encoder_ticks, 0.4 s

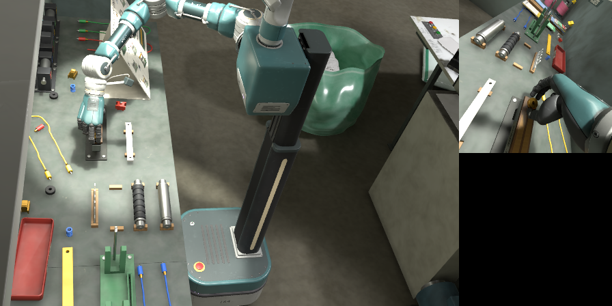R joints 86 34 -106 88 -70 40 141, 545 -5 94, 0 -1 -100, 17 99 -1, 27, tips 16 26 125, 24 68 125, 6 68 125, -10 40 66, -21 39 60. Torso joints 743. Base. Camera 574 1259 1389, -25 -65 -72, -97 18 18
3022,2440,841,3053,1248,2506,3652,27,16,26,125,24,68,125,6,68,125,-10,40,66,-21,39,60,743,0,0,2048

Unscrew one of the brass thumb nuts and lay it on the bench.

3021,2441,841,3052,1248,2507,3649,6,14,30,125,23,64,125,6,64,125,-10,40,65,-22,39,59,743,0,0,2048
